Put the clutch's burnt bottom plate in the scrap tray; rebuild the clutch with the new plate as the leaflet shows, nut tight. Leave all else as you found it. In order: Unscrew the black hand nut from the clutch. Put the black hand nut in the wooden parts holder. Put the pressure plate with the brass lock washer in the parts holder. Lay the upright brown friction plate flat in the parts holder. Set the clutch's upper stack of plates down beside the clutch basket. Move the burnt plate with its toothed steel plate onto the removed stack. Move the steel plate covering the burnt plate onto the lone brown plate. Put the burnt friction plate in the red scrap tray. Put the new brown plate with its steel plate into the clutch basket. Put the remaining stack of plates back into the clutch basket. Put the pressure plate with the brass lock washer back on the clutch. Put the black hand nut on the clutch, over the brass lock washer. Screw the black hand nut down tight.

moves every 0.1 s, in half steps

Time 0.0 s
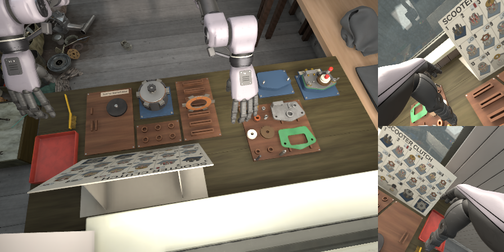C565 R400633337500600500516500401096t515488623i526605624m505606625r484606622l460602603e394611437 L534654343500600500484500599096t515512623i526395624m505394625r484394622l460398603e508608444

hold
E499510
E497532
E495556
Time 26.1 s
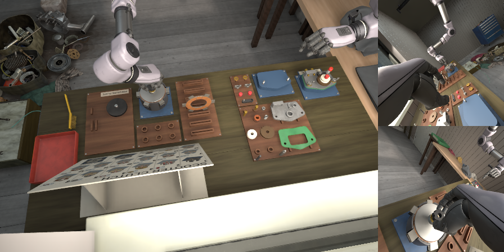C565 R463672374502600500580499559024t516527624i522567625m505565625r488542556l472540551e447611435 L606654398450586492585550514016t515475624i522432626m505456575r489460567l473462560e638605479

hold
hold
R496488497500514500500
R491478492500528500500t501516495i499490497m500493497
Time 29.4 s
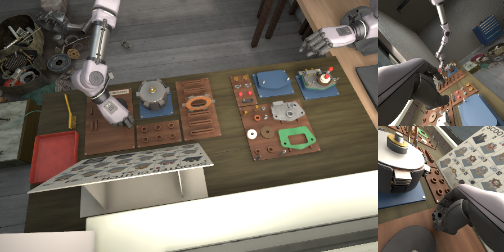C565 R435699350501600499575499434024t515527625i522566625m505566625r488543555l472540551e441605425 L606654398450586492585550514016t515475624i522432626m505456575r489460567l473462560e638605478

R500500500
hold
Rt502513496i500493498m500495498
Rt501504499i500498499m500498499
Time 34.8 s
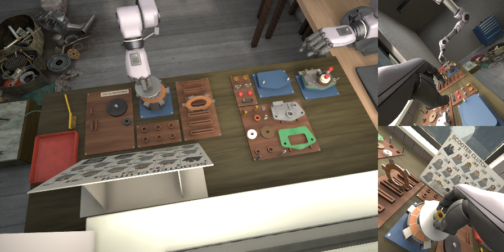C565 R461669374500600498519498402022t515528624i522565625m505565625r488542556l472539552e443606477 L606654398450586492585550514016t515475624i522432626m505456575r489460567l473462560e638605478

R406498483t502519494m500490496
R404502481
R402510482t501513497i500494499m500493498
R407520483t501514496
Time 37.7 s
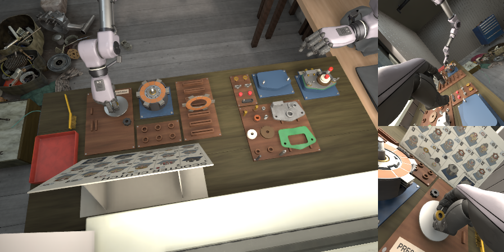C565 R423694367501600500519499402026t515526624i522566625m505567625r488543556l472540551e431603458 L606654398450586492585550514016t515475624i522432626m505456575r489460567l473462560e638605478

R500458500t500497500i500503500m500503500
R506434501t500493500i501507500m500506500r500499503l500499502
R515414504500500498500m500506500r500499505l500498505
R529414509502500490500i500505500r500499505l501498506
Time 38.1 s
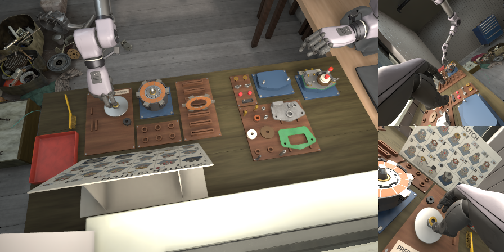C565 R425681367501600500519499402037t515521624i523572625m505572625r488542558l473539553e423596463 L606654398450586492585550514016t515475624i522432626m505456575r489460567l473462560e638605478

R543428513503502480500m500502500r500499506l500499505
R556442517507502471500r500499505l500500503
R566450521507502467500r500499504l500500502
R568460521505502466500
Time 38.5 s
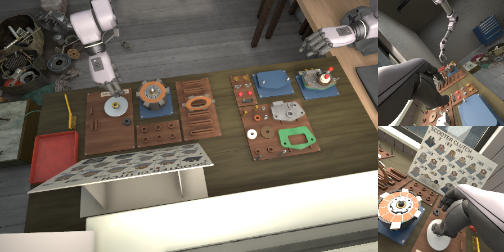C565 R437667371519598503517500401040t515519624i523574625m505574625r489541565l473538559e413584466 L605654398450586492585550514016t515475624i522432626m505456575r489460567l473462560e638605478

R568470521505502466500
R552480516506502475500
R535486510504502485500
R515492504501500492500
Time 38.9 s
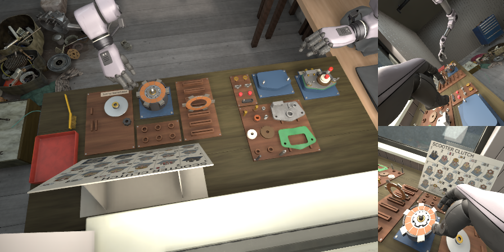C565 R449662375537593506515500401040t515519624i523574625m505574625r489540566l473538559e410580466 L606654398450586492585550514016t515475624i522432626m505456575r489460567l473462560e638605478

hold
R500500500
hold
hold
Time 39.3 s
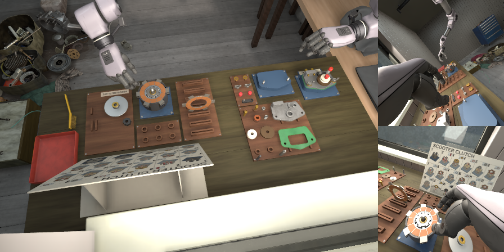C565 R450662375538592506516500401040t515519624i523574625m505574625r489540566l473538559e410580466 L606654398450586492585550514016t515475624i522432626m505456575r489460567l473462560e638605478

Rt500497501i500505502m500496498
Rt500487502i501515503m500483488
Rt500477500i502523500m500471468
Rt500474498i502523498m500476459
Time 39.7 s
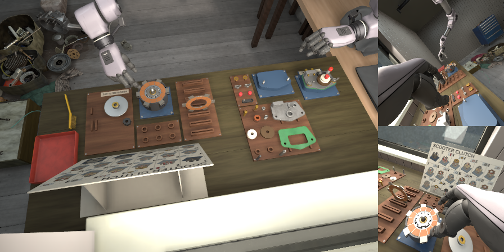C565 R450662375538592506516500401048t515510626i524586628m505562617r489540566l473538559e410580466 L606654398450586492585550514016t515475624i522432626m505456575r489460567l473462560e638605479

Rt501481497i502515497m500489465
hold
Rm500500493
hold
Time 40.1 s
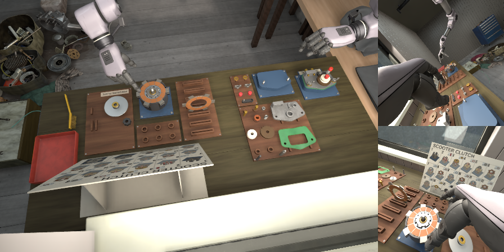C565 R450662375538592506516500401072t515488623i526604625m505544575r489540566l473538559e410580466 L606654398450586492585550514016t515475624i522432626m505456575r489460567l473462560e638605479

B500499500
B499494500
B499485500
B498474500
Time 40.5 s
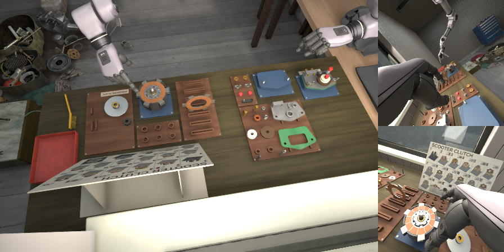C565 R446662375538592506516500401072t515487623i526604625m505544575r489540566l473538559e407580466 L602654398450586492585550514016t515475624i522432626m505456575r489460567l473462560e635605478

B497464500
B496455500
B496447500
B496440500
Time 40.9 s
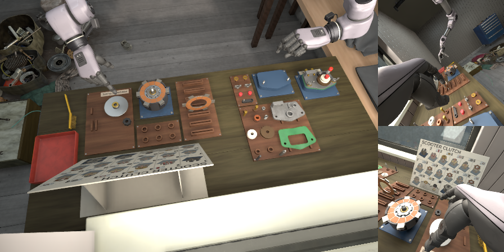C565 R426662373538592506516500401072t515487623i526604625m505544575r489540566l473538559e389580465 L581654396450586492585550514016t515475624i522432626m505456575r489460567l473462560e617605477

B495436499
B495433499
B495432500
B495434500
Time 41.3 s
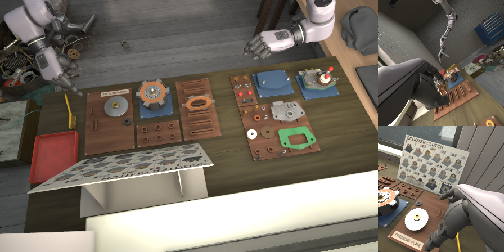C565 R396661371538592506515500401072t515487623i526604625m505544575r489540566l473538559e360580463 L552654393450586492585550513016t515475624i522432626m505456575r489460567l473462560e588605474

B495435500
B495440500
B496447500
B497453500
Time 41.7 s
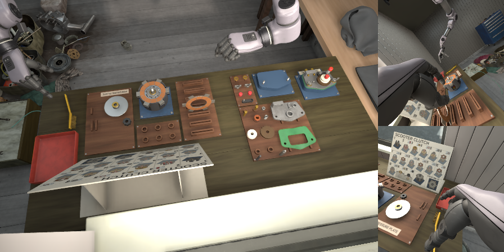C565 R371662369538592506515500401072t515487623i526604625m505544575r489540566l473538559e334580460 L526654391450586492585550513016t515475624i522432626m505456575r489460567l473462560e562605472

B497463499
B498472499
B499483500
B499493500
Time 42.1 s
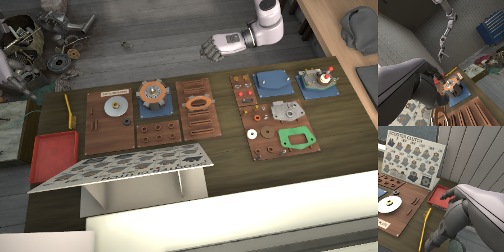C565 R360661368538592506515500401072t515487623i526604625m505544575r489540566l473538559e321580459 L515654390450586492585550513016t515475624i522432626m505456575r489460567l473462560e549605471

hold
hold
hold
hold
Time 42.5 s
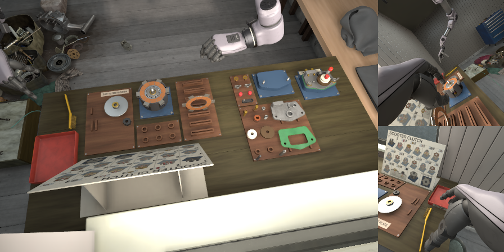C565 R360662368538592506515500401072t515487623i526604625m505544575r489540566l473538559e321580460 L516654391450586492585550513016t515475624i522432626m505456575r489460567l473462560e549605471

hold
hold
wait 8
R514502500501500496500t499507501i499494501 L503510482502498500500
R532506501503502492500t500511501i499490501 L506522462504494503500
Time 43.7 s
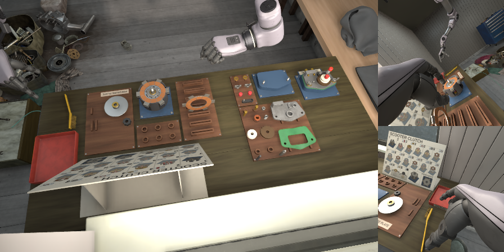C565 R362662368540591506515500401066t515492624i525600625m505544575r489540566l473538559e321581460 L516655388450586492585551515016t515475624i522432626m505456575r489460567l473462560e548606470

R557512501504504486500t500513501i499489501 L510534437506490503500
R577518502505506483500t500511500i499490500 L512542423508486503500
R595522503505506479500t500511500i499490500 L511546415509486505500
R601522504508506477500t500511500i499489500 L510544421508488503500
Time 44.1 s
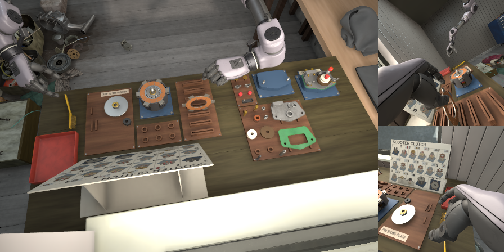C565 R380666369552585508511502401044t515506624i524586626m505544575r489540566l473538559e335595465 L519664372447584493581553526016t515475624i522432626m505456575r489460567l473462560e541610452

R603522504508506477500t500511500i499489500 L507534440506490503500
R603522504508506477500t500511500i499489500 L504522462504492501500
R603522504508506477500t500510500i499489500 L504510485
R603522504508506475500t500508500i500494500
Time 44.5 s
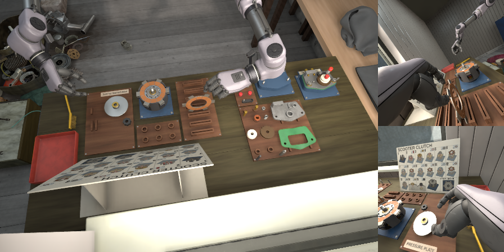C565 R403670370567574510507506400024t515519624i523572626m505544575r489540566l473538559e358609467 L519668364447584492579553530016t515475624i522432626m505456575r489460567l473462560e537609440

R603524504508506475500t500507500i500495500
R603524504506506477500t500499500i500495499m500500499
R601522502506506477500t500506499i499488498m500500497r500500499l500500499
R599522503508506477500t500501500i500499500m500500499r500500501l500500501
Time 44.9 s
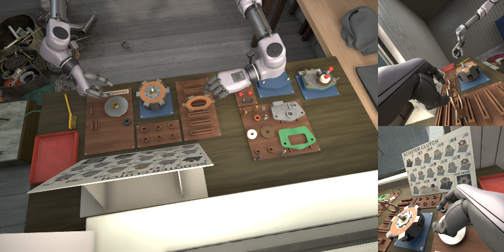C565 R426675370580560510504510401014t515524624i522563625m505544573r489540565l473538559e379616467 L519668365447584492579553530016t515475624i522432626m505456575r489460567l473462560e537609441

R585520503507506481500t500503500i500499500l500500501
R566516504504504485500i501505501m500500502r500500501
R542510503504502490500m500500501
R522504501503502496500
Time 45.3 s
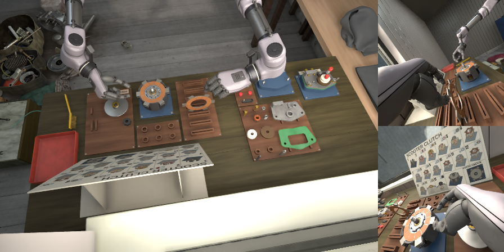C565 R439677371585551509503513401015t515525624i522567626m505544574r489540566l473538560e391617465 L519668365447584492579553530016t515475624i522432626m505456575r489460567l473462560e537609441

hold
hold
hold
L494512499
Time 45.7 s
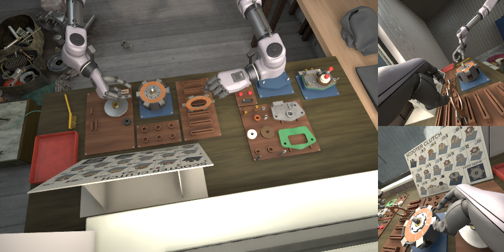C565 R440677371586551509502514401015t515526624i522568626m505544574r489540566l473538560e393617465 L519668365447584492579553530016t515475624i522432626m505456575r489460567l473462560e537609441

L488522498
L484524498
L486522498
L492514499
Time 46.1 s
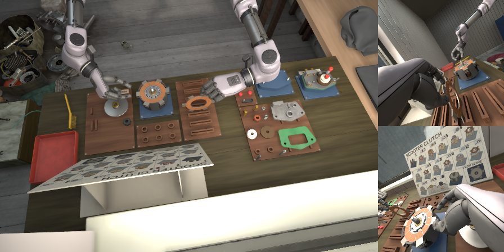C565 R440677371586551509502514401015t515526624i522568626m505544574r489540566l473538560e393617465 L516673364447584492579553530016t515475624i522432626m505456575r489460567l473462560e535610438

hold
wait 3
L502500500
L502500498
L502500498
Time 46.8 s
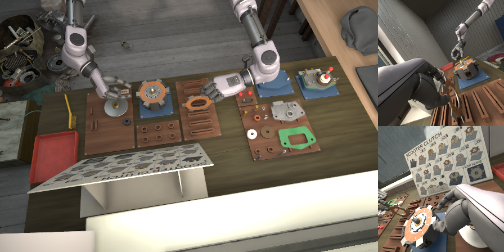C565 R440677371586551509502514401015t515526624i522568626m505544574r489540566l473538560e393617465 L516674364447584492579553530016t515475624i522432626m505456575r489460567l473462560e534610438

hold
hold
Lt500498500i500502500
Lt500494500i499505500
hold
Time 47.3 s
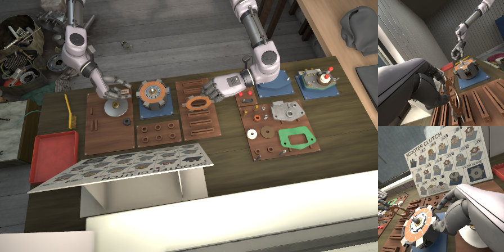C565 R440677371586551509502514401015t515526624i522568626m505544574r489540566l473538560e393617465 L517674364447584492579553530013t515473625i522434626m505456575r489460567l473462560e534610437

Lt500495500i499505500
Lt500496500i499505500
Lt500499500i500502500
Lt501493498i500507497m500500498r500500498l500500499
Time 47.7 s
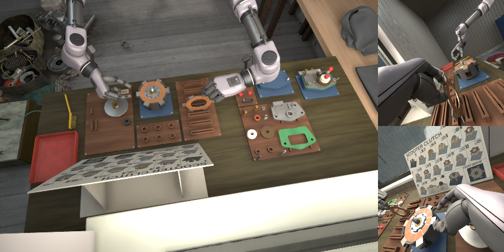C565 R440677371586551509502514401015t515526624i522568626m505544574r489540566l473538560e393617465 L517674364447584492579553530008t515470625i522438626m505456575r489460567l473462560e534610437

Lt502487496i499513495m500500497r500500497l500500497
Lt502483494i499517493m500500497r500500497
Li499516494m500500497r500500497l500500497
Lt503483495i499517494m500500497r500500497l500500498
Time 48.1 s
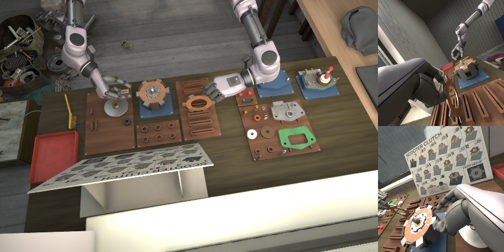C565 R440677371586551509502514401015t515526624i522568626m505544574r489540566l473538560e393617465 L517674364447584492579553530005t513467624i522439625m505456571r489460563l473462556e534610437

Lm500500497r500500497l500500498
Lm500500497r500500497l500500498
L500496500
L500482500m500500497r500499497l500499498
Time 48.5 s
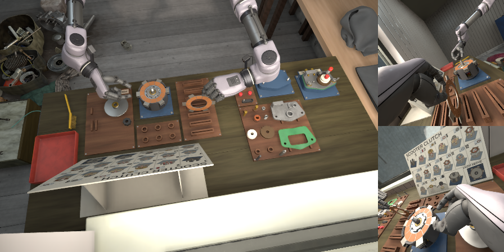C565 R440677371586551509502514401015t515526624i522568626m505544574r489540566l473538560e393617465 L517673364447584492579553530005t513468624i522439625m505456568r489460559l473462554e535610438

L498466500
L493460495504494503500t505483494m500500497r500499498l500499498
L486464488508488503500
L486476488514480504500m500499498r500499499l500499498
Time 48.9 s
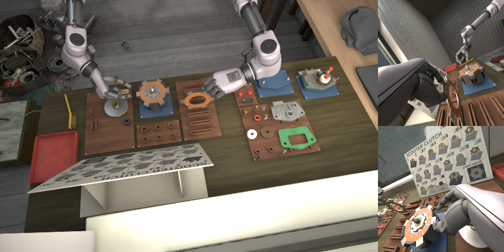C565 R440677371586551509502514401015t515526624i522568626m505544574r489540566l473538560e393617465 L515665362447584492577552537005t514467624i522439626m505456564r488459557l473461552e535611443

L487488490517472505500
L489494490519468505500
L488496488519468507500
L486498486519468507500
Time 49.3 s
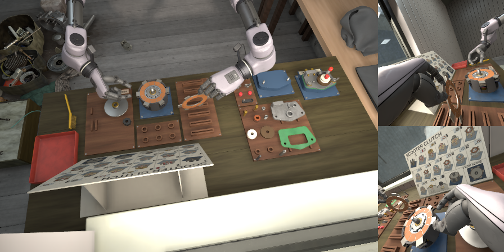C565 R440677371586551509502514401015t515526624i522568626m505544574r489540566l473538560e393617465 L512664360445583492563548561005t514467624i522439626m505455563r488458556l472460551e534613449

L484500485519468505500
L482500487519470505500
L482500485519470505500
L482500485519468505500
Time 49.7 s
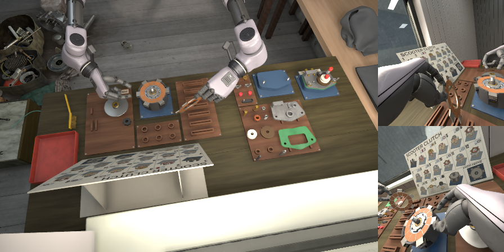C565 R440677371586551509502514401015t515526624i522568626m505544574r489540566l473538560e393617465 L508664357443582492544539581005t514467624i522439626m505455563r488458556l472460551e529615454

L484502485519468505500
L484502487519468505500
L482500485519468505500
L482500485519470505500
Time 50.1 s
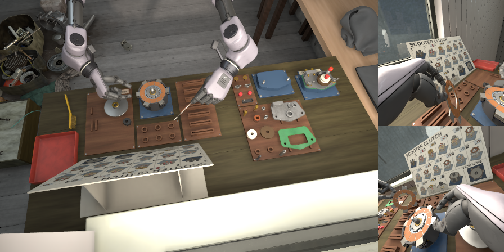C565 R440677371586551509502514401015t515526624i522568626m505544574r489540566l473538560e393617465 L504664353442581490522527594005t514467624i522439626m505455563r488458556l472460551e521618457

L482500485519468505500
L484500485519468505500
L484502487519470505500t505484495m500500499r500499499l500499500
L484500485519470505500
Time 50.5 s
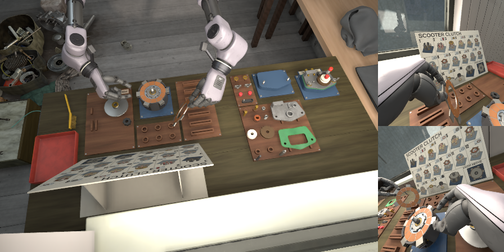C565 R440677371586551509502514401015t515526624i522568626m505544574r489540566l473538560e393617465 L501664351441580489501515599006t514468624i522439626m505455563r488458556l472460551e510619458

L486502488519468505500
L488502488521468505500
L491502491519470505500
L496506487517472505500
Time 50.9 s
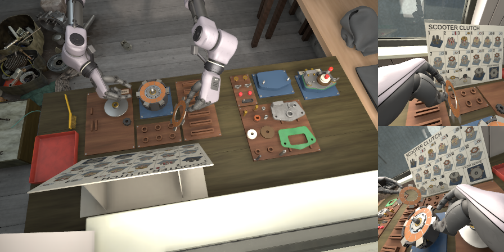C565 R440677371586551509502514401015t515526624i522568626m505544574r489540566l473538560e393617465 L499664348441579487475498597006t515468624i522439626m505455562r488457555l472459551e500619456

L506514489514478502500
L533522497508488499500
L560532507505496497500
L577534512501500496500
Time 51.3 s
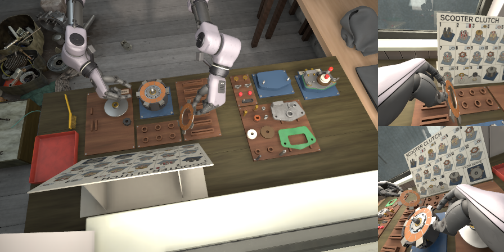C565 R440677371586551509502514401015t515526624i522568626m505544574r489540566l473538560e393617465 L507670348442580487468492594006t515468624i522439626m505455562r488457555l472459551e502619454

L581536513501500494500
L575546512501500494500
L567556510501500494500
L555566509501500494500
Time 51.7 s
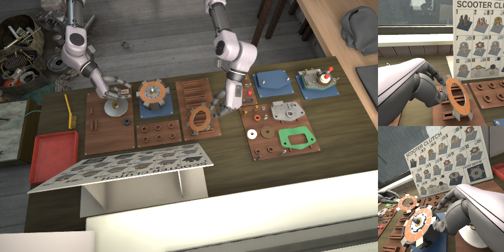C565 R440677371586551509502514401015t515526624i522568626m505544574r489540566l473538560e393617465 L523681350445583487468493594006t515468624i522439626m505455562r488457555l472459551e516618454

L541570508501500494500
L527564506501500494500
L517556505501498494500
L510544502
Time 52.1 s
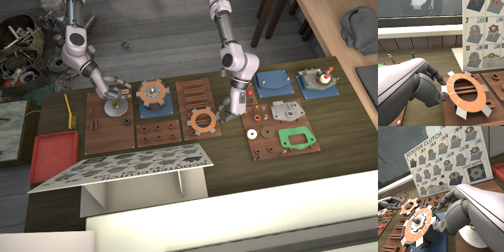C565 R440677371586551509502514401015t515526624i522568626m505544574r489540566l473538560e393617465 L529694351448585488467493594006t515468624i522439626m505455562r488457555l472459551e519617449

L504532501501500496500
L502516500
L500506500
hold
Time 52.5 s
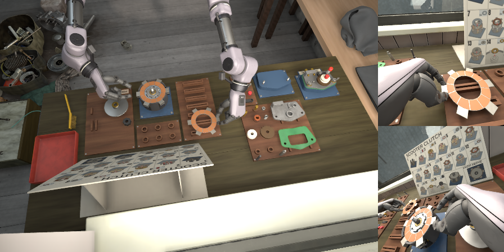C565 R440677371586551509502514401015t515526624i522568626m505544574r489540566l473538560e393617465 L529697351449585488467494594006t515468624i522439626m505455562r488457555l472459551e519617446

hold
hold
hold
Lt501492498i499509497
Lt500501500i500501500
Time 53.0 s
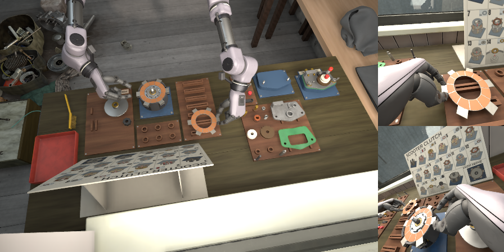C565 R440677371586551509502514401015t515526624i522568626m505544574r489540566l473538560e393617465 L529697351449585488467494594007t515469624i522439626m505455562r488457555l472459551e519617446

Li500499500
hold
Lt501500500i500499500
Lt500501500i500499500
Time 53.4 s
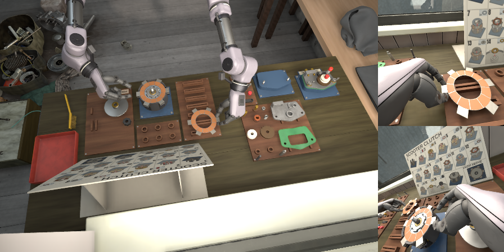C565 R440677371586551509502514401015t515526624i522568626m505544574r489540566l473538560e393617465 L529697351449585488467494594009t515470624i522437626m505455562r488457555l472459551e519617446

Lt500505500i500495500m500500501r500500501
Lt500506500i501495500m500501505r500502505l500502504
Lt500504500m500502507r500501505l500501504
Lt500501500i500499500m500502508r500501505l500501504
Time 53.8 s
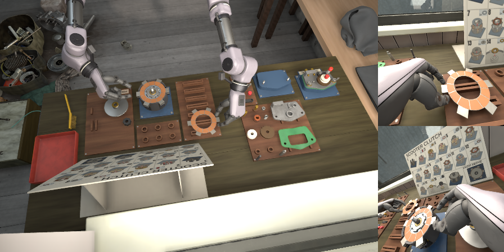C565 R440677371586551509502514401015t515526624i522568626m505544574r489540566l473538560e393617465 L529697351449585488467494594016t515475624i522432626m505457568r488458560l473461554e519617446

L500490500m500500506r500501505l500501504
L500474500m500499504r500501505l500501504
L498454502r500501504l500501503
L493436505m500500502l500501502
